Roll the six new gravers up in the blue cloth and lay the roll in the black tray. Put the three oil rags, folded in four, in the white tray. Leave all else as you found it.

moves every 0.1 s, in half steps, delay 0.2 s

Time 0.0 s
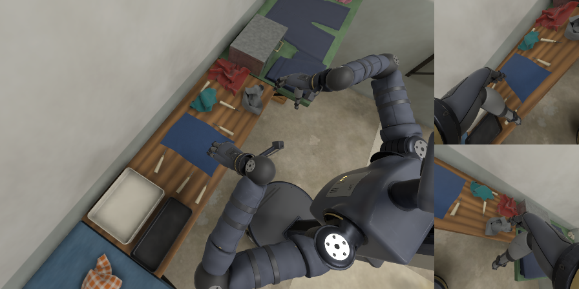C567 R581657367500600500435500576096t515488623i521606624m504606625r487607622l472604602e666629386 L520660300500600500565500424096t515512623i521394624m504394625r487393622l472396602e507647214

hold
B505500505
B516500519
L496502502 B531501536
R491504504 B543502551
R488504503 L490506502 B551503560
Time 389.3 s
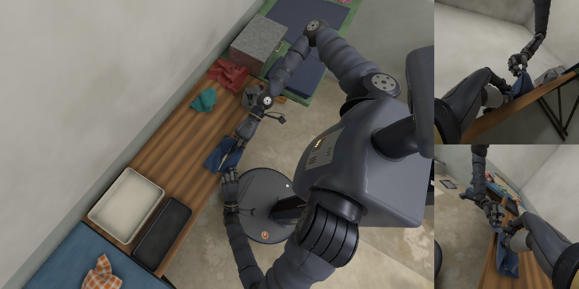C567 R540698328479592467449461423000t517545622i525556626m506553625r490543556l478542551e602623417 L531711304493528596502596472000t514461626i525451625m506449626r490460566l479461559e547674192

Lt502480493i497509497m499511495r500500497l500500498
R498498501 L497496499497502499500t503471488i495513494m498515492
R496494502 L492492497490504498500t503470488i496513494m498515492r500500497l500500497
R493492503499502503500 L486486497483504496500r500500497
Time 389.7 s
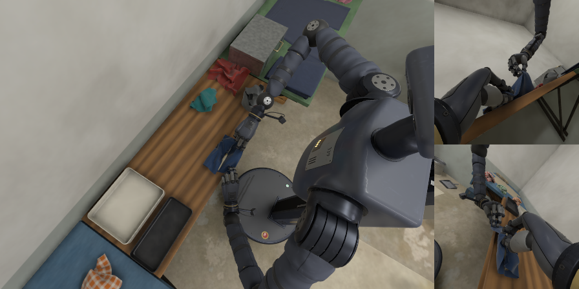C567 R540698328479592467449461423000t517545622i525556626m506553625r490543556l478542551e602623417 L530711304494528596502596472000t514460626i523451625m507450627r490460564l479461558e547673191

R491490504 L481480497481506495500r500500497l501499498
R490490507498502501500 L481480497479506496500i493511495r500500497l501499498
R490490507498502501500 L482482499481504495500r500500497l500499498
R492492506498502501500 L483482501482504494500l500500498
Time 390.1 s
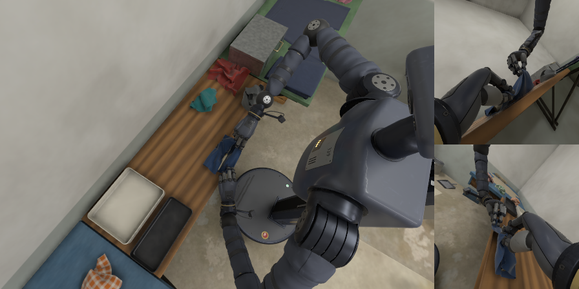C567 R538696329477592467449460424000t517545622i525556626m506553625r490543556l478542551e603623417 L527708303499542591503591458000t515460626i526452625m507449627r491460561l479460555e541666186

R492492506498502501500 L483482501483504496500i495513494r499499497l500500498
R492492506498504501500 L481484502483502496500l500500498
R491492504 L482484503485502496500l500499498
R491492504498502501500 L482486503485502496500i501516494r500499499
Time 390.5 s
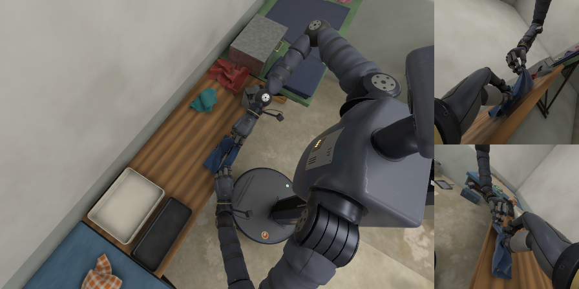C567 R536694330476591466448458426000t517545622i525556626m506553625r490543556l478542551e604623418 L523704303503553584505584447000t512459626i518449626m506449627r490460558l479460552e535660184

R490494507498502501500 L482486503485502496500r500498499l500499499
R491494508 L480484504484502494500
R489490509501502502500 L478482505483502492500
R486490508499504503500 L479482507483504492500r500499499
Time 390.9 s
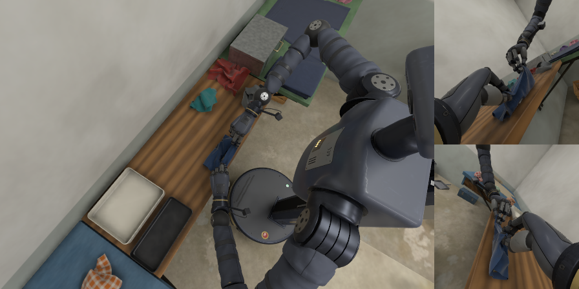C567 R533693331475591465447458427000t517545622i525556626m506553625r490543556l478542551e604623418 L520701304507562578508577437000t512460626i517449626m506449627r490458556l478458551e529654183

R486492508 L479484507484504494500
R489492509 L481486506487502495500
R490492507 L485488504489500496500
L489494500492500497500
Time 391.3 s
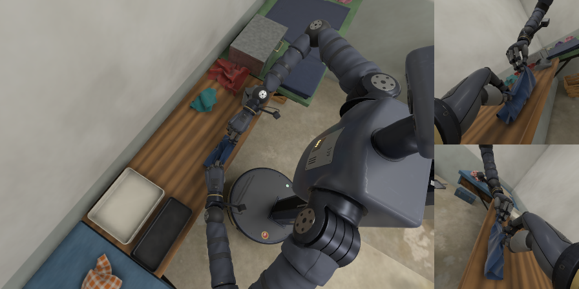C567 R530691332474590465446456428000t517545622i525557626m506553625r490543556l478542551e604623418 L516697306513570570511569429000t512460626i517449626m506449627r490457556l478458551e521648185

R499498503
hold
hold
hold
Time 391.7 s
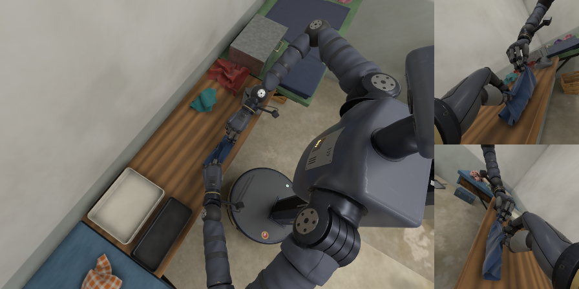C567 R529690332474590465446456428000t517545622i525557626m506553625r490543556l478542551e604623418 L515697306514572568512567427000t512460626i517449626m506449627r490457556l478458551e519646185

L497502499
hold
hold
hold
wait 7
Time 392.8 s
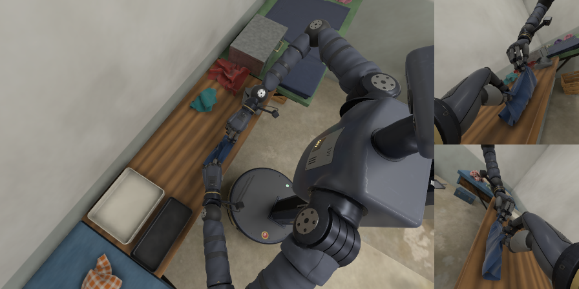C567 R529690332474590465446456428000t517545622i525557626m506553625r490543556l478542551e604623418 L514697306514572568512567427000t512460626i517449626m506449627r490457556l478458551e519646185

hold
hold
hold
hold
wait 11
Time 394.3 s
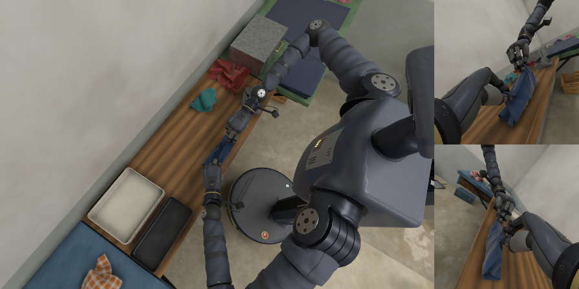C567 R529690332474590465446456428000t517545622i525557626m506553625r490543556l478542551e604623418 L514697306514572568512567427000t512460626i517449625m506449627r490457556l478458551e519646185

hold
hold
hold
hold
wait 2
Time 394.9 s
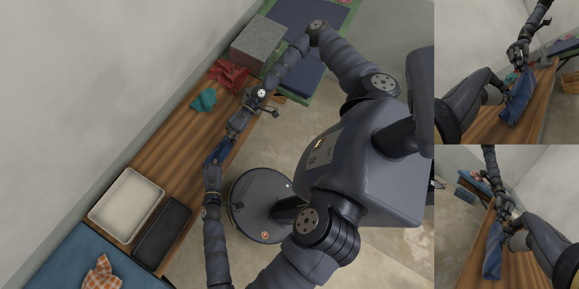C567 R529690332474590465446456428000t517545622i525557626m506553625r490543556l478542551e604623418 L514697306514572568512567427000t512460626i517449625m506449627r490457556l478458551e519646185

hold
hold
hold
hold
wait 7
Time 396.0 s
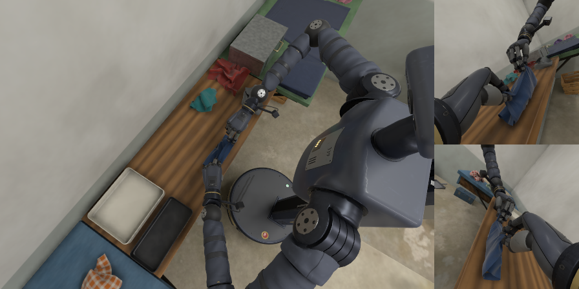C567 R529690332474590465446456428000t517545622i525557626m506553625r490543556l478542551e604623418 L514697306514572568512567427000t512460626i517449625m506449628r490457556l478458551e519646185

hold
hold
hold
hold
Lt506470488
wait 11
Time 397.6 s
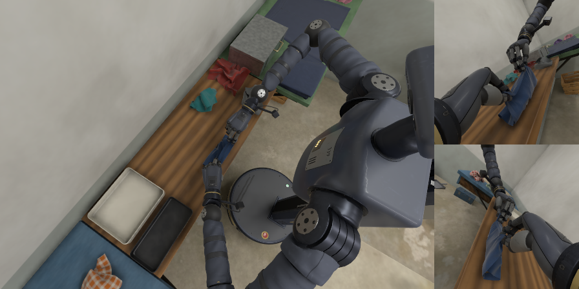C567 R529690332474590465446456428000t517545622i525557626m506553625r490543556l478542551e604623418 L514697306514572568512567427000t512460626i517449625m506449628r490457556l478458551e519646185

hold
hold
hold
hold
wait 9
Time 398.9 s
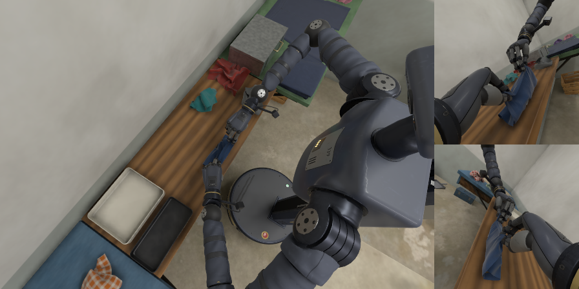C567 R529690332474590465446456428000t517545622i525557626m506553625r490543556l478542551e604623418 L514697306514572568512567427000t512460626i517450625m506449628r490457556l478458551e519646185

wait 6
R497496503 L496498500
R493492505498502501500 L493494503
R492490506 L491492504497502499500
R492490508 L490490507
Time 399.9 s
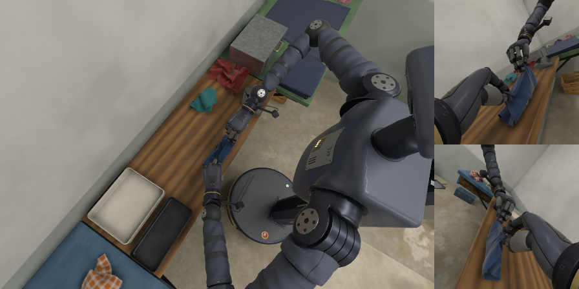C567 R529690333473590465446456428000t517545622i525557626m506553625r490543556l478542551e604623418 L514696307514572568512567427000t512461626i517450625m506449628r490457556l478458551e518646185

R490488507 L486488508497500499500
R488488507498502501500 L488488507497500499500
R490488507 L488488507497502499500
R490490507499502503500 L488488507497502499500
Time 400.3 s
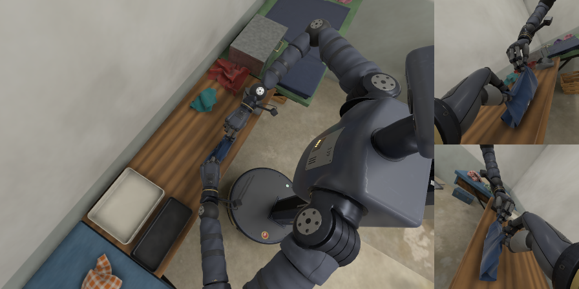C567 R527688334473589465446455429000t517545622i525556626m506553625r490543556l478542551e604623418 L512694308515573566512565425000t512461626i517450625m506449628r490457556l478458551e515643187

R488488507 L486488508497500499500
R489488509498502501500 L486488508497500499500
R489488509 L486488508497502497500
R492492506500502500500 L488488507
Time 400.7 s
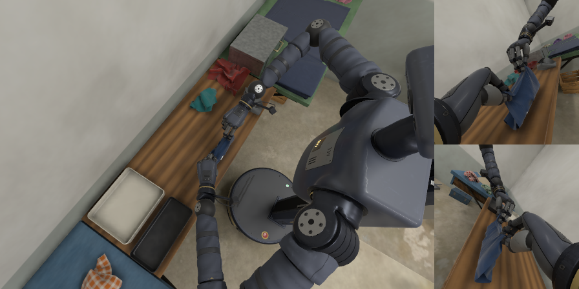C567 R524685335471589464445454430000t517545622i525556626m506553625r490543556l478542551e605623418 L509691310516574565512564424000t512461626i517450625m506449628r490457556l478458551e512641189

R492492506 L489492505497500499500
R495494504 L493494503
R496496502498500501500 L496496502498500501500
hold
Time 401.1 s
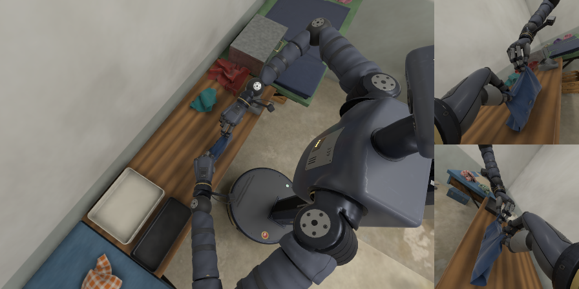C567 R522684337471589464444454431000t517545622i525556626m506553625r490543556l478542551e604622418 L506689311518575563512562423000t512461626i517450625m506449628r490457556l478458551e509638190

R501500502
hold
hold
hold
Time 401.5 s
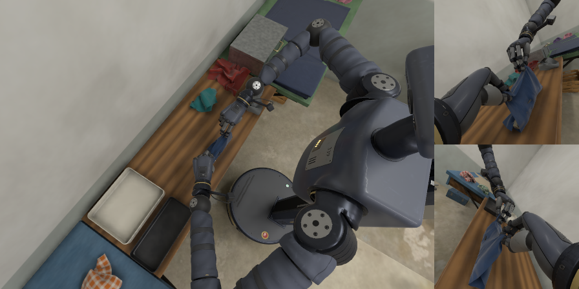C567 R521683337470588463445453431000t517545622i525556626m506553625r490543556l478542551e605623418 L506689312518576563512562422000t512461626i517450625m506449628r490457556l478458551e508638190

hold
hold
hold
hold
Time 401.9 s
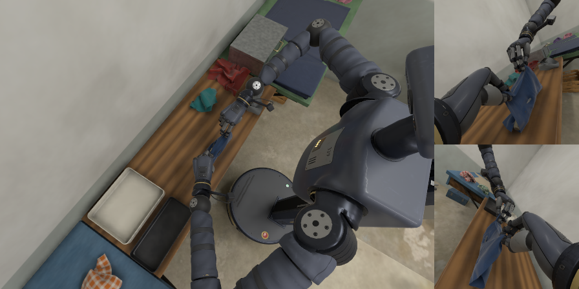C567 R521683337470588463445453431000t517545622i525556626m506553625r490543556l478542551e605623418 L506689312518576563512562422000t512461626i517450625m506449628r490457556l478458551e509638190

hold
hold
hold
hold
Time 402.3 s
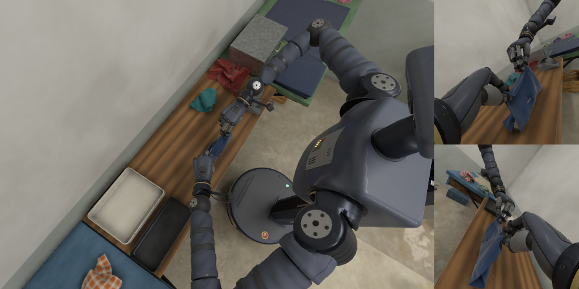C567 R521683337470588463445453431000t517545622i525556626m506553625r490543556l478542551e605623418 L506689312518576563512562422000t512461626i517450625m506449628r490457556l478458551e508638190

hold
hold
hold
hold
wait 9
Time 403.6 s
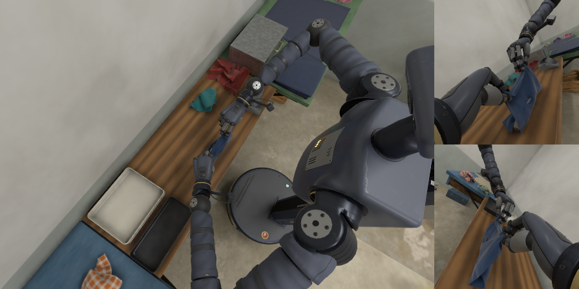C567 R521683337470588463445453431000t517545622i525556626m506553625r490543556l478542551e605623418 L506689312518576563512562422000t512461626i517450625m506449628r490457556l478458551e509638190

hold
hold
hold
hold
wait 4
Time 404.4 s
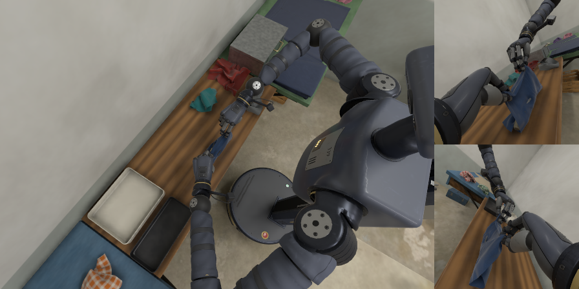C567 R521683337470588463445453431000t517545622i525556626m506553625r490543556l478542551e605623418 L506689312518576563512562422000t512461626i517450625m506449628r490457556l478458551e509638190

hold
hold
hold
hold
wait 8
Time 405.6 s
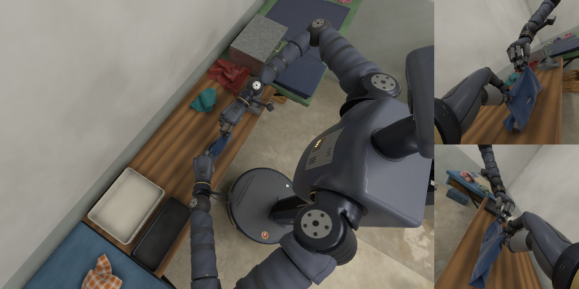C567 R521683337470588463445453431000t517545622i525556626m506553625r490543556l478542551e605623418 L506689312518576563512562422000t512461626i517450625m506449628r490457556l478458551e508638190

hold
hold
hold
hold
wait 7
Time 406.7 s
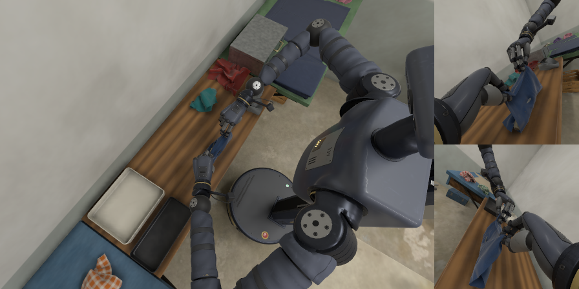C567 R521683337470588463445453431000t517545622i525556626m506553625r490543556l478542551e605623418 L506689312518576563512562422000t512461626i517450625m506449628r490457556l478458551e509638190

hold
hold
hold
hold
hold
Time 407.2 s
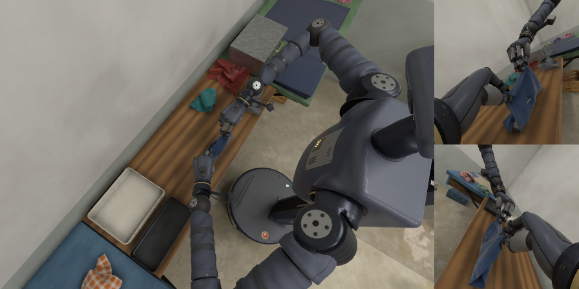C567 R521683337470588463445453431000t517545622i525556626m506553625r490543556l478542551e605623418 L506689312518576563512562422000t512461626i517450625m506449628r490457556l478458551e509638190

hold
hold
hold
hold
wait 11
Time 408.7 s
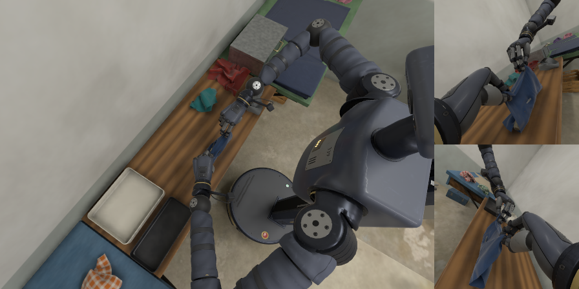C567 R521683337470588463445453431000t517545622i525556626m506553625r490543556l478542551e605623418 L506689312518576563512562422000t512461626i517450625m506449628r490457556l478458551e509638190

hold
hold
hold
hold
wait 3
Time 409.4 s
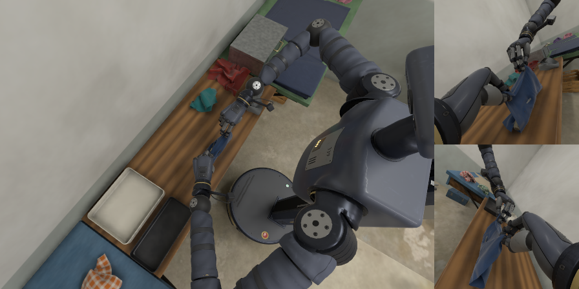C567 R521683337470588463445453431000t517545622i525556626m506553625r490543556l478542551e605623418 L506689312518576563512562422000t512461626i517450625m506449628r490457556l478458551e509638190

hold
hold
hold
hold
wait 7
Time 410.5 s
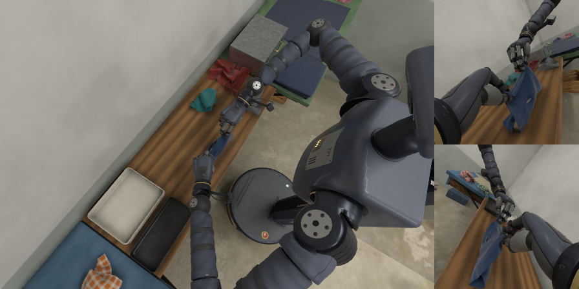C567 R521683337470588463445453431000t517545622i525556626m506553625r490543556l478542551e605623418 L506689312518576563512562422000t512461626i517450625m506449628r490457556l478458551e509638190

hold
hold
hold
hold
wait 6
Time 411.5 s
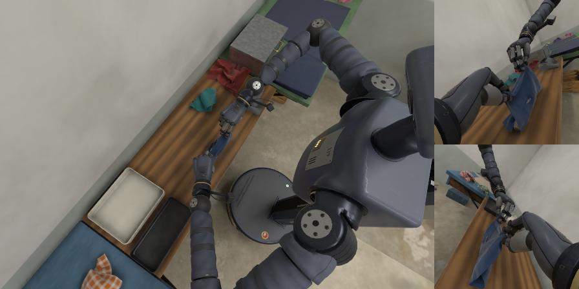C567 R521683337470588463445453431000t517545622i525556626m506553625r490543556l478542551e605623418 L506689312518576563512562422000t512461626i517450625m506449628r490457556l478458551e509638190

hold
R493494503502500499500 L494500502
R486488508 L490500507
R481488511502500499500 L486502508
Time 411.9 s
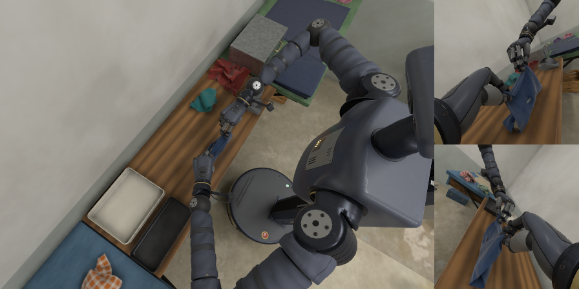C567 R521683337470588464444453431000t517545622i525556626m506553625r490543556l478542551e604622418 L506689312518576563512562422000t512461626i517450625m506449628r490457556l478458551e508638191

R477490512502500499500 L486502508
R478496514501500497500 L484504509
R480504515501498497500 L484504509
R480510515502498499500e491516495 L484506509
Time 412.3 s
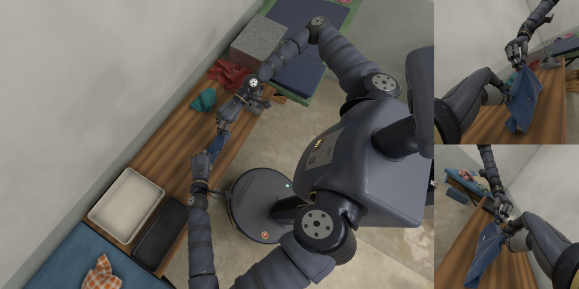C567 R517681339471589465444454431000t517545622i525556626m506553625r490543556l478542551e601620417 L503689314518576563512562422000t512461626i517449625m506449628r490457556l478458551e506638193

R480510513502498499500e491518495 L484508509
R480512513504498498500 L486508508
R481512512504498498500 L485508506
R481512512504498498500 L483508507503498501500
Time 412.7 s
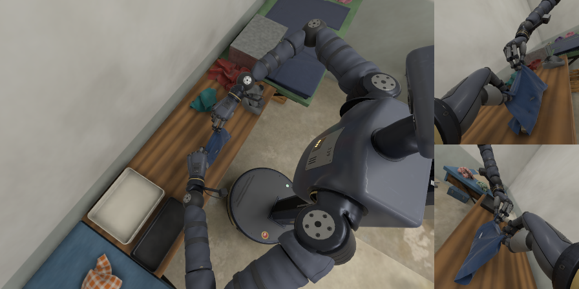C567 R512683342473590465445456429000t517545622i525556626m506553625r490543556l478542551e599623416 L500691316518576563512562422000t512461626i517449625m506449628r490457556l478458551e505639196

R481514512504498498500 L484510509
R481516512503498497500 L488512507502496499500
R483516512503498497500 L488512507503496501500
R485518511504498498500 L488512507503498501500
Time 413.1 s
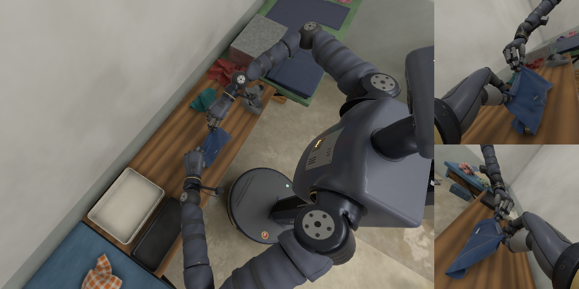C567 R508686345475591467445459427000t517545622i525556626m506553625r490543556l478542551e595625414 L496693318517575564513563423000t512461626i517449625m506449628r490457556l478458551e505642198

R486518508504498498500 L489514505504498500500
R486518508504498498500 L489514505504496500500
R486520508504498498500 L491516504503496501500
R486522508503500497500 L489516505503498501500
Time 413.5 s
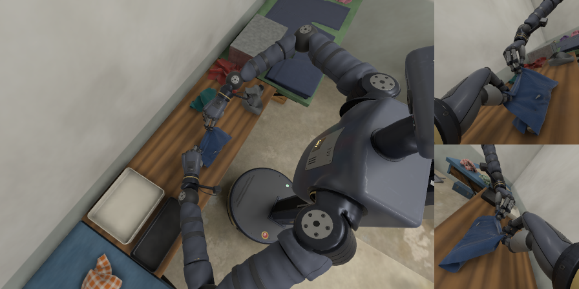C567 R504691347477592469446462425000t517545622i525556626m506553625r490543556l478542551e592627413 L493696319515573566514565425000t512461626i517449625m506449628r490457556l478458551e506646200

R488522507505500496500 L491518504503498501500
R490522507506498498500 L491518504503496501500
R490524507504498498500 L493518503504498500500
R493524505504500498500 L493518503504498500500
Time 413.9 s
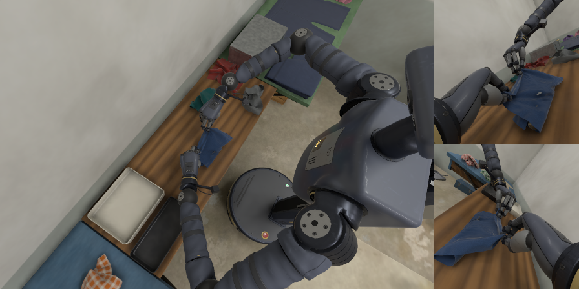C567 R501696349480594472446465424000t517545622i525556626m506553625r490543556l478542551e588629411 L491699320514572568516567427000t512461626i517449625m506449628r490457556l478458551e507650201

R497524503506500498500 L494518502503498501500
R499528503505498496500 L496518502503498503500
R498530501503498497500 L496522500505498502500
R497530499504498498500 L496522500504498500500
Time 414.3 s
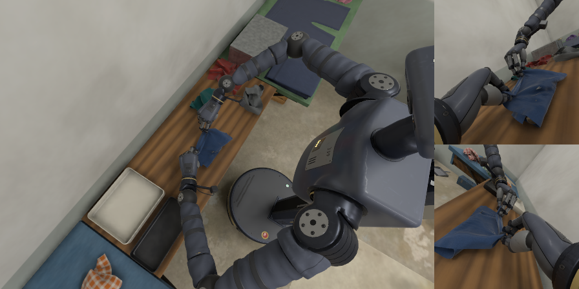C567 R500701350482595475446469422000t517545622i525556626m506553625r490543556l478542551e586631409 L490703321512570571516569429000t512461626i517449625m506449628r490457556l478458551e509654203

R498528501504500498500 L496520500504498500500
R500524500504500498500 L496514502
R500518500 L498510501503498501500
R501508502502500499500
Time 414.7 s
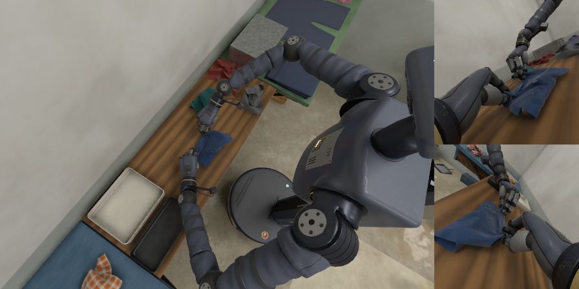C567 R500708350484596477446471421000t517545622i525556626m506553625r490543556l478542551e584634407 L489708322511567573517571432000t512461626i517449625m506449628r490457556l478458551e510658205

hold
L500500500
R500500500
hold
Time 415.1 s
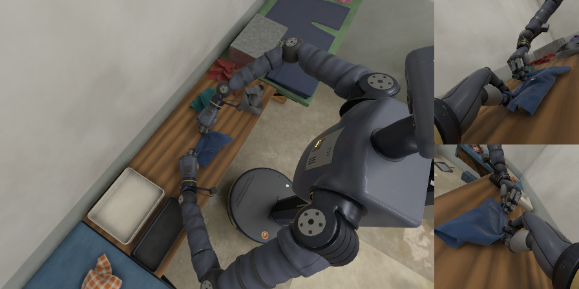C567 R500710350484596478446472420000t517545622i525556626m506553625r490543556l478542551e584634406 L489709322510566574517572433000t512461626i517449625m506449628r490457556l478458551e511659205

hold
hold
hold
hold
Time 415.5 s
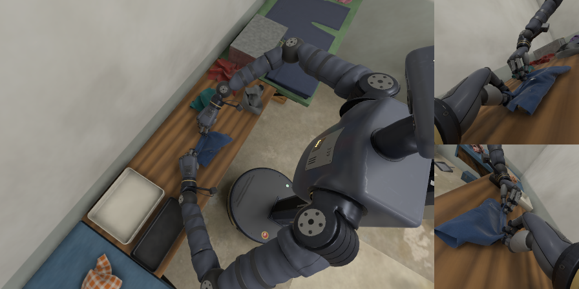C567 R500710350484596478446473420000t517545622i525556626m506553625r490543556l478542551e584634406 L489709322510566574517572433000t512461626i517449625m506449628r490457556l478458551e511659205

hold
hold
hold
hold
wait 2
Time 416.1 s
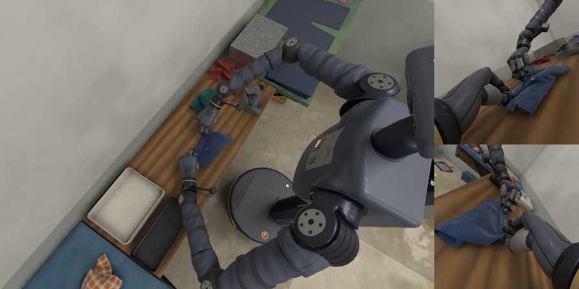C567 R500710350484596478446472420000t517545622i525556626m506553625r490543556l478542551e584634406 L489709322510566574517572433000t512461626i517449625m506449628r490457556l478458551e511659205

hold
hold
hold
hold
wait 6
